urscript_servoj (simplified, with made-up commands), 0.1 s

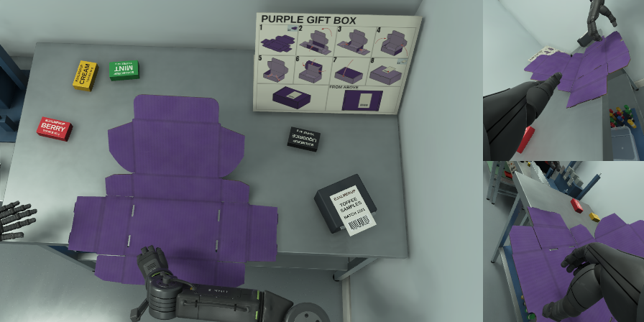R joints 90 25 -90 113 59 -69 59, 470 42 925, 1 0 -100, 82 57 0, 60, tips 12 3 104, 18 76 105, 3 76 105, -10 77 102, -24 78 91. L joints 73 74 -74 72 140 -64 -75, 539 403 930, 19 -30 -94, -49 80 -35, 23, tips 46 -88 62, 22 -118 84, 4 -129 86, -15 -122 82, -33 -104 71. Torso joints 640. Base. Camera 320 -181 2160, 34 2 -94, 7 -100 1
right: servoj([1.5725, 0.4375, -1.5712, 1.9780, 1.0256, -1.2047, 1.0333])
right: rq_move(64)
right: set_thumb([0.012, 0.003, 0.104])
right: set_index([0.018, 0.076, 0.105])
right: set_middle([0.003, 0.076, 0.105])
right: set_ring([-0.010, 0.077, 0.102])
right: set_little([-0.024, 0.078, 0.091])
left: servoj([1.2694, 1.2844, -1.2927, 1.2509, 2.4471, -1.1213, -1.3124])
left: rq_move(181)
left: set_thumb([0.046, -0.088, 0.062])
left: set_index([0.022, -0.118, 0.084])
left: set_middle([0.004, -0.129, 0.086])
left: set_ring([-0.015, -0.122, 0.082])
left: set_little([-0.033, -0.104, 0.071])
set_torso([0.640])
set_base([0.000, 0.000, 0.0000])

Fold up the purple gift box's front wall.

right: servoj([1.5700, 0.4307, -1.5728, 1.9645, 1.0273, -1.2006, 1.0276])
right: rq_move(65)
right: set_thumb([0.013, 0.003, 0.104])
right: set_index([0.018, 0.075, 0.105])
right: set_middle([0.004, 0.076, 0.105])
right: set_ring([-0.010, 0.076, 0.102])
right: set_little([-0.024, 0.078, 0.090])
left: servoj([1.2683, 1.2722, -1.2936, 1.2294, 2.4480, -1.1289, -1.3187])
left: set_thumb([0.046, -0.087, 0.062])
left: set_index([0.023, -0.121, 0.081])
left: set_ring([-0.015, -0.122, 0.081])
left: set_little([-0.034, -0.105, 0.070])
set_base([-0.010, -0.007, 0.0232])
